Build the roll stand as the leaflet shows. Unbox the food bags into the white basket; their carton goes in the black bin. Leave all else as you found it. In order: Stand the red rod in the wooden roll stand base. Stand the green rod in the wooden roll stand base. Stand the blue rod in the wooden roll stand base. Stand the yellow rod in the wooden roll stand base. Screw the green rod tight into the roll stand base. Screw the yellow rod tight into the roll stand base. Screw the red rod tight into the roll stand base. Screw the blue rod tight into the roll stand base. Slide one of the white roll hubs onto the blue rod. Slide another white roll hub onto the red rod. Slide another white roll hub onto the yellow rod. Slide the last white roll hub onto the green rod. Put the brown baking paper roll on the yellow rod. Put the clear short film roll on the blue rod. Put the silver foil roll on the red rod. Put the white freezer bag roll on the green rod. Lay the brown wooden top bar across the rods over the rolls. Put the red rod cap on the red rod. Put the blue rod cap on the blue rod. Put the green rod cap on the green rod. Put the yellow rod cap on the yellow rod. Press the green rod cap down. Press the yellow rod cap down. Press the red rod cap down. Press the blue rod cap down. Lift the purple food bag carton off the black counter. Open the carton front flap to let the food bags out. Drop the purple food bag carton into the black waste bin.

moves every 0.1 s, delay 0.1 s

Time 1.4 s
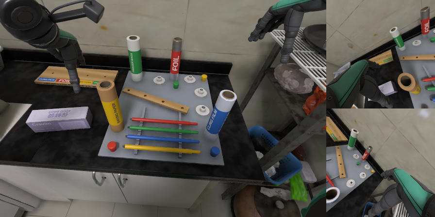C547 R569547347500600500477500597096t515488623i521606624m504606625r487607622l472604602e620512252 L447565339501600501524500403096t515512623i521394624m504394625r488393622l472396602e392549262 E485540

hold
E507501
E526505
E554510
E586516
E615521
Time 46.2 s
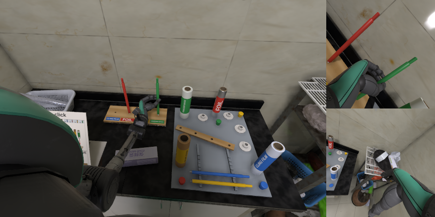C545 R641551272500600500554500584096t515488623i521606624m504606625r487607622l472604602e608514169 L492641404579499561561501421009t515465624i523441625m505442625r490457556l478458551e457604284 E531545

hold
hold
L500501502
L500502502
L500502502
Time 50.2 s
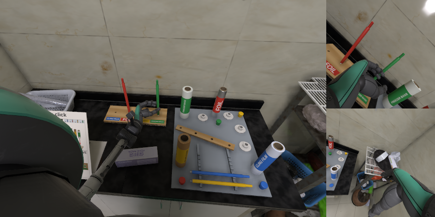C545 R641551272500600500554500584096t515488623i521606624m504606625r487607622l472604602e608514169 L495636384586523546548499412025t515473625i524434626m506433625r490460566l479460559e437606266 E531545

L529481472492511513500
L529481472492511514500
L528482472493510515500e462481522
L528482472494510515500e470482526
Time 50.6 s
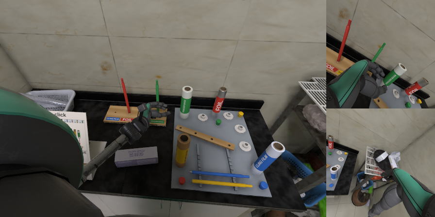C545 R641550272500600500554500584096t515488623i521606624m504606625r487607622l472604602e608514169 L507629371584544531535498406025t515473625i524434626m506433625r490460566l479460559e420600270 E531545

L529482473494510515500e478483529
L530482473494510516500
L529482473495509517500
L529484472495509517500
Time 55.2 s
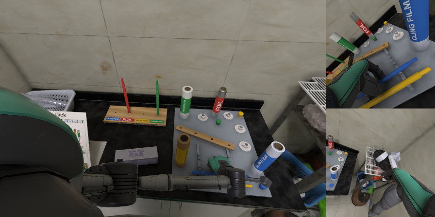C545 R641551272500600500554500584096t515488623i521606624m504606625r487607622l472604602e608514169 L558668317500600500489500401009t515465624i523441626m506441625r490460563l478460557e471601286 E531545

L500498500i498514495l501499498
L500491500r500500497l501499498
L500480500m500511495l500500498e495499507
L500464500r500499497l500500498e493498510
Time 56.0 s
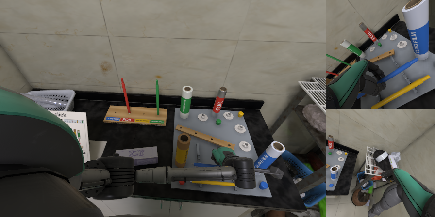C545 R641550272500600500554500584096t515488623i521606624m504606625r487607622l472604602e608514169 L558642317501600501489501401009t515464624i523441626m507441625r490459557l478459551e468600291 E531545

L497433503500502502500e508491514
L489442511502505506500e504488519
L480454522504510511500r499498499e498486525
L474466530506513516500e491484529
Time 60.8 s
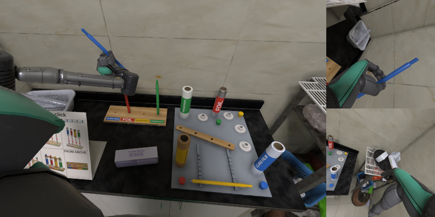C545 R641550272500600500554500584096t515488623i521606624m504606625r487607622l472604602e608514169 L440581408496481598594465497009t515464624i523441626m507441625r490457556l478458551e408545319 E531545

L482547505488498521500
L487558504491499516500e521518511
L489564503492499513500
L489564502492498513500
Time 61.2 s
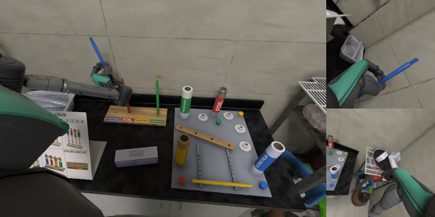C545 R641550272500600500554500584096t515488623i521606624m504606625r487607622l472604602e608514169 L435600410498493600599488502009t515464624i523441626m507441625r490457556l478458551e416552322 E531545

L492565501494498509500t503477491i498513495
L496563500497499504500
L499554499498500501500
L500542499
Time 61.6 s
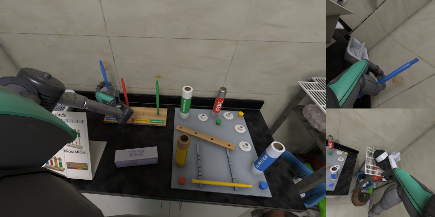C545 R641550272500600500554500584096t515488623i521606624m504606625r487607622l472604602e608514169 L432629410497499600600500503009t515464624i524442626m507441625r490457556l478458551e430567322 E531545

L501528499
L501519499
L500512500
L500508500
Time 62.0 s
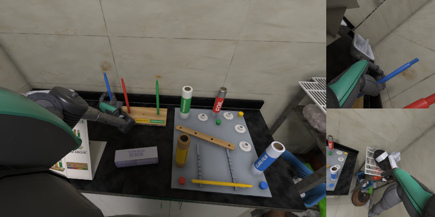C545 R641551272500600500554500584096t515488623i521606624m504606625r487607622l472604602e608514169 L432638410496500600600500504009t515464624i524442626m507441625r490457556l478458551e437575320 E531545

hold
hold
hold
L499502500499500497500
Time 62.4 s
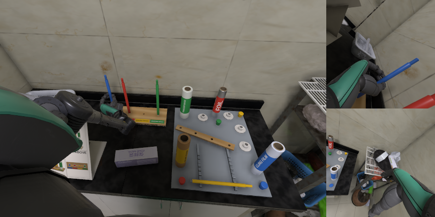C545 R641551272500600500554500584096t515488623i521606624m504606625r487607622l472604602e608514169 L432639410496500600600500504009t515464624i524442626m507441625r490457556l478458551e438576320 E531545

L499505500498500495500
L499505500
hold
L500501500
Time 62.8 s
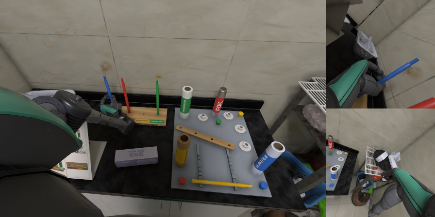C545 R641550272500600500554500584096t515488623i521606624m504606625r487607622l472604602e608514169 L432641410496502600600496504009t515464624i524442626m507441625r490457556l478458551e437576320 E531545

hold
hold
hold
L499499502
L498499504
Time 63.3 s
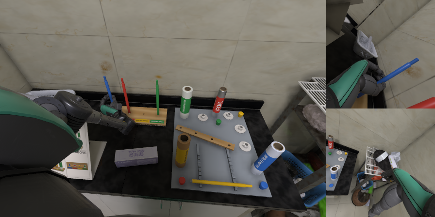C545 R641550272500600500554500584096t515488623i521606624m504606625r487607622l472604602e608514169 L431641411496502600600496504009t515464624i524442626m507441625r490457556l478458551e437576320 E531545

L498500503
L499502501
L500503500
L500503500
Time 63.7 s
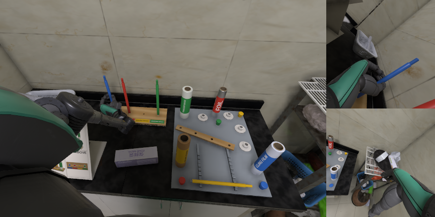C545 R641550272500600500554500584096t515488623i521606624m504606625r487607622l472604602e608514169 L431642412496502600600496504009t515464624i524442626m507441625r490457556l478458551e439577319 E531545

L500504500
L500504499
hold
hold
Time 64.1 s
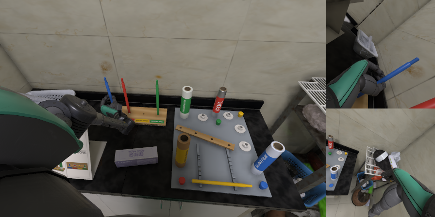C545 R641551272499600500554500584096t515488623i521606624m504606625r487607622l472604602e608514170 L431643412496502600600496504008t515464624i524442625m507441625r490457556l478458551e440578319 E531545

hold
L499501499t502482494i499509497m499508497
L500501498t501494498i500503499m499503499
Lt500501500i500499500m500499500
Li499499500
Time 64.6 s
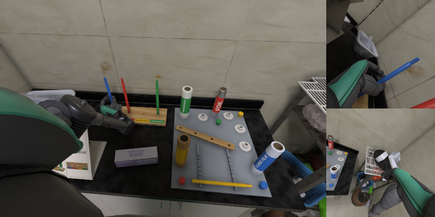C545 R641551272500600500554500584096t515488623i521606624m504606625r487607622l472604602e608514169 L431643411496502600600496504010t515466625i525442626m506441625r490457556l478458551e440578319 E531545

Lt500501500i499498500m500498500
Lt499501500i499498500m500498500
Lt499505500i500494500m500495500r500501501l500501501
Lt499510499i500491500m500492500r500501502
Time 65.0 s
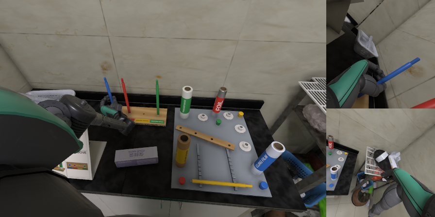C545 R641551272500600500554500584096t515488623i521606624m504606625r487607622l472604602e608514169 L431643411496502600600496504015t515468625i524439626m507438625r490457556l478458551e440578319 E531545

Lt500507500r500502506l501502505
Lr500501504l501501504
L500499499t501498500i500502500m500502500r500501508l501501507
L500495486t501494499i500504499r500501505l500500504
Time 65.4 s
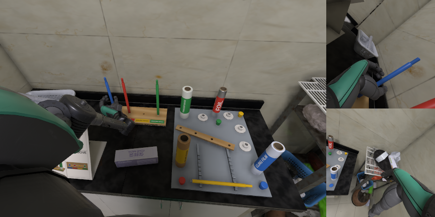C545 R641550272500600500554500584096t515488623i521606624m504606625r487607622l472604602e608514169 L431643411496502600600496504029t515475625i524431626m507431625r490459562l479461557e440578319 E531545

L502489469t500497500i500502500m500501500l500500503
L508475466503500495500m500501500r500500501e464470507
L519457478508500487500
L527443490511500481500
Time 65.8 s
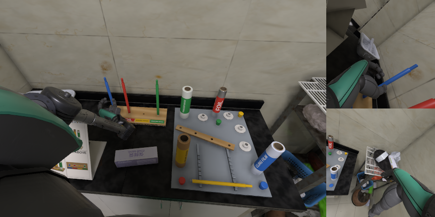C545 R641550272500600500554500584096t515488623i521606624m504606625r487607622l472604602e608514169 L434636400496500600599491504024t515472624i524433626m507433625r490460566l478461560e427567321 E531545

L532439496512500479500
L535446497513500477500
L539457496514499474500
L541473495514499472500
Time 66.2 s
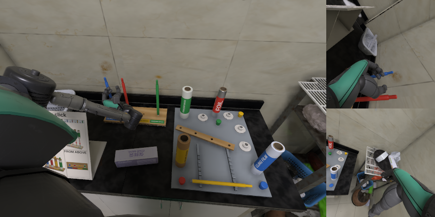C545 R641551272500600500554500584096t515488623i521606624m504606625r487607622l472604602e608514169 L448612397493485599589455500024t515472625i524433626m507434625r490460566l478461560e420558323 E531545

L541488494514498471500
L541499493514497471500
L541504492514496471500
L540506491513496471500e525512505
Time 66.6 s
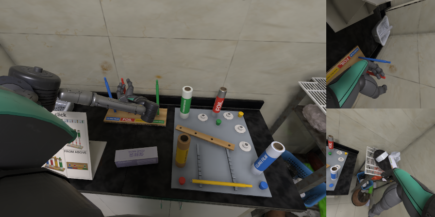C545 R641551272500600500554500584096t515488623i521606624m504606625r487607622l472604602e608514169 L465609394479472594563423492024t515472625i524433626m507434625r490460566l478461560e428562324 E531545

L539507491512496472500
L539506490511495472500
L538506488511494471500
L537506487510494471500
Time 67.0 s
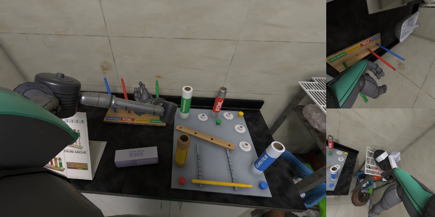C545 R641550272500600500554500584096t515488623i521606624m504606625r487607622l472604602e608514169 L478611390462470588533407483024t515472625i524433626m507434625r490460566l478461560e438567325 E531545

L536505487510493472500
L535505486509492472500
L535505485509492472500
L535504484508492472500
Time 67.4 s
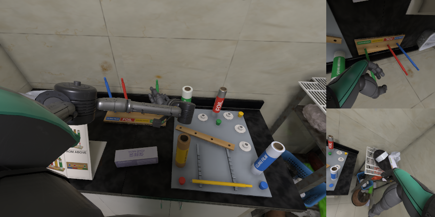C545 R641551272500600500554500584096t515488623i521606624m504606625r487607622l472604602e608514169 L494614383440481578492405471024t515472625i524433626m507434625r490460566l478461560e447572324 E531545

L534504484508491473500
L532504483507491473500
L531505481507490473500
L523503486505493479500e512505496
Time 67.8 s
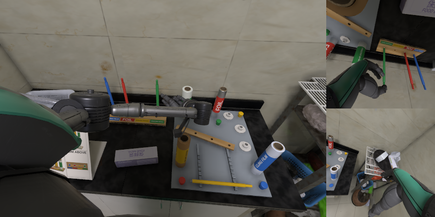C545 R641551272500600500554500584096t515488623i521606624m504606625r487607622l472604602e608514169 L507617375427501568461417459024t515472625i524433626m507434625r490460566l478461560e454577321 E531545

L512501493
hold
L499500500500500500500
hold
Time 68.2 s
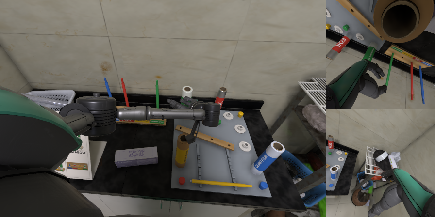C545 R641551272500600500554500584096t515488623i521606624m504606625r487607622l472604602e608515169 L510618373425506566455422456024t515472625i524433626m507434625r490460566l478461560e456577320 E531545

L507502496501497493500
L518504488503492483500
L527506481504489477500
L529506478504488474500
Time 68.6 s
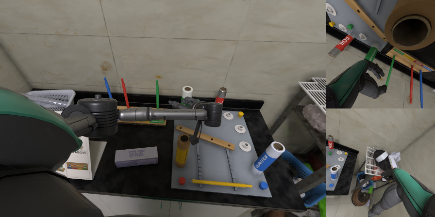C545 R641551272500600500554500584096t515488623i521606624m504606625r487607622l472604602e608515169 L514619370422517560447430451024t515472625i524433626m507434625r490460566l478461560e460580318 E531545

L528507477504487474500
L526507477504487474500
L525507476503487475500
L524507475502487475500
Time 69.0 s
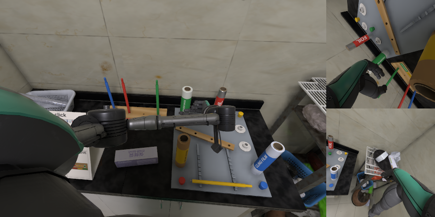C545 R641551272500600500554500584096t515488623i521606624m504606625r487607622l472604602e608515169 L527624358424546546436458436024t515472625i524433626m507434625r490460566l478461560e464585313 E531545

L523508473501486475500
L522510473501486476500
L522512472501486476500e506513485
L521515471500485477500
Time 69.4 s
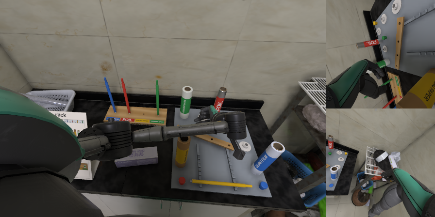C545 R641551272500600500554500584096t515488623i521606624m504606625r487607622l472604602e608514169 L536629347437571532439481423024t515472625i524433626m507434625r490460566l478461560e467590306 E531545

L520517470499485477500
L519517469499485477500
L518518468498485477500
L517518467497484478500
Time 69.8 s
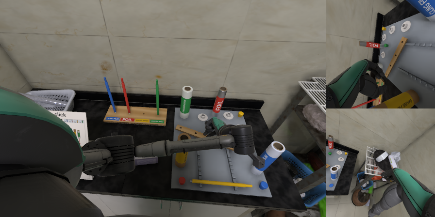C545 R641550272500600500554500584096t515488623i521606624m504606625r487607622l472604602e608514169 L544635335455587520451495413024t515472625i524433626m507434625r490460566l478461560e468596297 E531545

L517519466497484479500
L516519465497484479500
L515520465496484479500
L514520465496484480500
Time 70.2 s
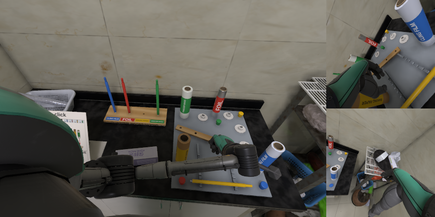C545 R641550272500600500554500584096t515488623i521606624m504606625r487607622l472604602e608514169 L551643320481598507472502404024t515472625i524433626m507434625r490460566l478461560e468602285 E531545

L512523470496486484500e499507478
L508526478497491489500
L504524489498495494500
L501519496
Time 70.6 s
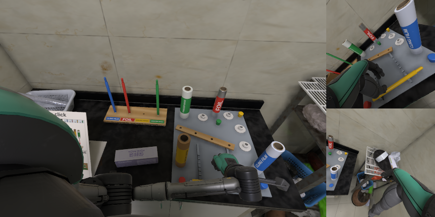C545 R641550272500600500554500584096t515488623i521606624m504606625r487607622l472604602e608514169 L556653309500600501489500401024t515472625i524433626m507434625r490460566l478461560e467604278 E531545

L500513500
L499510501
L500505500
hold
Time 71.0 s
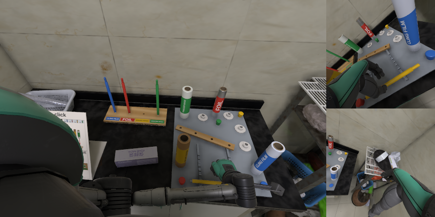C545 R641550272500600500554500584096t515488623i521606624m504606625r487607622l472604602e608514169 L556659308501600500490500401024t515472625i524433626m507434625r490460566l478461560e468605277 E531545

hold
L499502500
L499511500
L499521499
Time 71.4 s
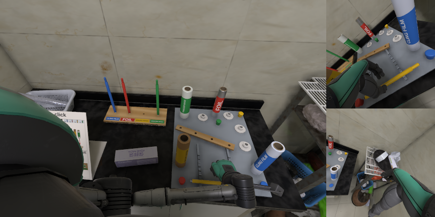C545 R641550272500600500554500584096t515488623i521606624m504606625r487607622l472604602e608514169 L556660308501600500490500401024t515472625i524433626m507434625r490460566l478461560e468605277 E531545

L499522499
L499516499
L500508500
hold
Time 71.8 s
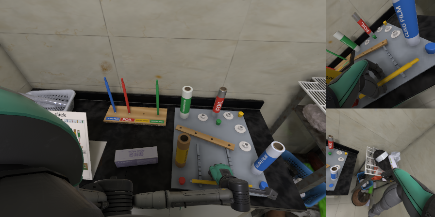C545 R641550272500600500554500584096t515488623i521606624m504606625r487607622l472604602e608514169 L556668308501600500490500401024t515472625i524433626m507434625r490460566l478461560e468605276 E531545

hold
hold
L500501500t500495500i500506500m500505500
L500502499
Lt500495500i500506500m500505500
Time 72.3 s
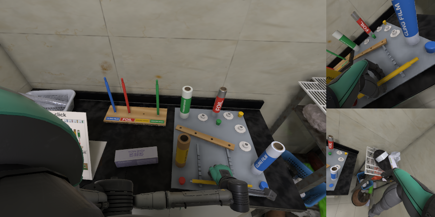C545 R641550272500600500554500584096t515488623i521606624m504606625r487607622l472604602e608514169 L556668308501600500490500401015t515468625i524438626m507438625r490460566l478461560e468605276 E531545

Lt500495500i500506500m500505500
L500500500t500495500i500501500m500501500
Lt500495500i500501499
Lt501491497i499507498m499505498r500500499l501500499
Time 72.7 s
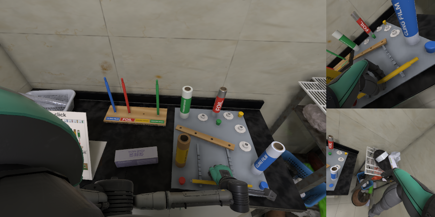C545 R641550272500600500554500584096t515488623i521606624m504606625r487607622l472604602e608514169 L556668308501600500490500401012t515465625i524439626m507439626r490460566l478461560e469605276 E531545

Lt502483493i498512496m499510496r500500497l501500497
Lt502477490i497516495m499514494
Lm499513494r500500497l501500497
Lr500500497
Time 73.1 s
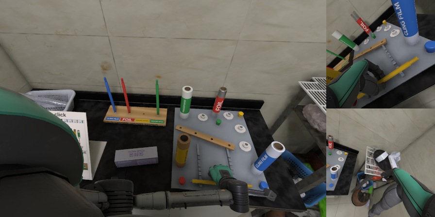C545 R641550272500600500554500584096t515488623i521606624m504606625r487607622l472604602e608514169 L556668308501600500490500401009t515464624i524441626m506441625r490460563l479461557e468605276 E531545

L500499499m500511495l500500498
L500491499r500500497l500500498
L499480499
L493465499502503503500i497514494r500499497l500499498e489500507
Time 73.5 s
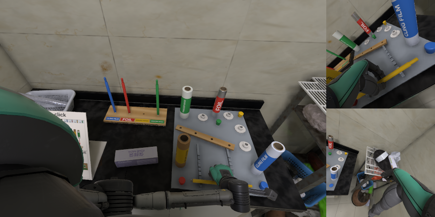C545 R641550272499600500554500584096t515488623i521606624m504606625r487607622l472604602e608514169 L556663308501600500489500401009t515464624i524442626m507441625r490460559l479460554e468605276 E531545

L484455499503507506500
L473455499505511510500
L464463498507514513500t503477490i498513495r500499498l500499498
L460469498508516515500
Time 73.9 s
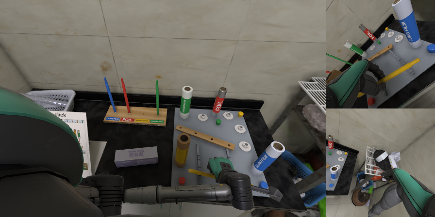C545 R641551272499600500554500584096t515488623i521606624m504606625r487607622l472604602e608514169 L546648308490599508476505403009t514465624i524442626m507441625r490459557l478459552e459605281 E531545

L460471499508517517500
L462473500508516518500r499498499
L463474501508516519500e477491522
L464474502508516519500
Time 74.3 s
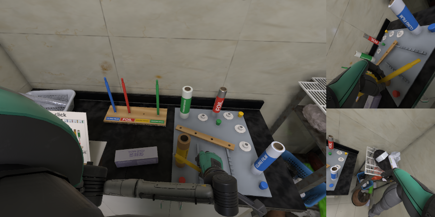C545 R641551272499600500554500584096t515488623i521606624m504606625r487607622l472604602e608514169 L528635308469591526450508414009t514465624i524442626m507441625r490457556l478459551e448603288 E531545

L465475504508515520500
L466477505507514521500
L467479505507514522500e481493508
L468483506507514522500e479497498
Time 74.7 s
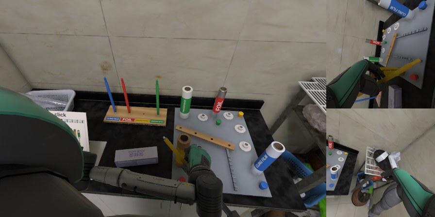C545 R641551272499600500554500584096t515488623i521606624m504606625r487607622l472604602e608514169 L514625311452576544432499427009t514465624i524442626m507441625r490457556l478459551e440599295 E531545

L470488506507514522500t504477490e478498493
L471491508507513522500e478498493
L472493509507513523500e478497492
L473497511506512524500e478497491
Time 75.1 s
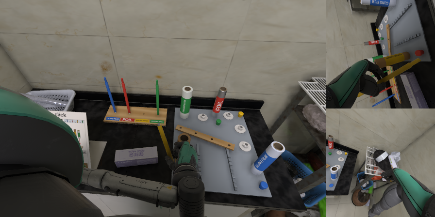C545 R641550272499600500554500584096t515488623i521606624m504606625r487607622l472604602e608514169 L501621316441553561422483440009t515465624i524442626m507441625r490457556l478459551e430598292 E531545

L474500512506512524500e477495490
L475504512506512525500e478495490
L476506513506512525500e478494490
L477506514505511526500e481491498
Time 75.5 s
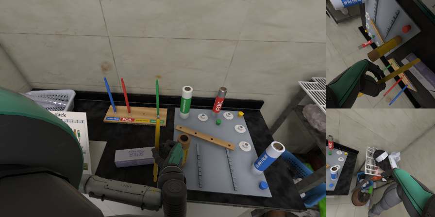C545 R641550272499600500554500584096t515488623i521606624m504606625r487607622l472604602e608514169 L492621321439529574422463449008t515465624i524442626m507441625r490457556l478459551e421595288 E531545

L477506516505510526500
L478506517505510526500
L480506518504509526500
L487503512502506517500
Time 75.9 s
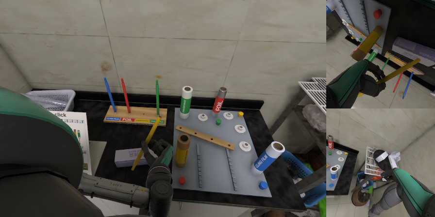C545 R641551272500600500554500584096t515488623i521606624m504606625r487607622l472604602e608515169 L484623328444501583434439456008t515465624i524442626m507441625r490457556l478459551e415590292 E531545

L495501505501502507500
hold
L501500499500500500500
L499500500500501501500t505477491m498512494
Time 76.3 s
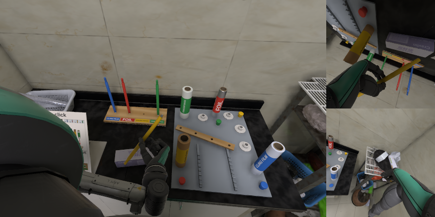C545 R641551272500600500554500584096t515488623i521606624m504606625r487607622l472604602e608514169 L482623330446496584437436457008t515465624i524442626m507441625r490457556l478459551e415589293 E531545

L493503507501503509500
L486505515502506520500
L482506522503508527500
L482506524503508528500
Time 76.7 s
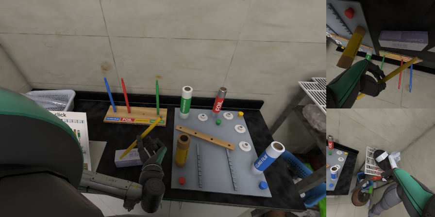C545 R641551272500600500554500584096t515488623i521606624m504606625r487607622l472604602e608514169 L478624335455482588450424459009t516465624i524442626m505442625r490457556l478459551e412586295 E531545

L483506524503508528500
L485505525503507529500
L487504526503507530500
L487504527502506530500
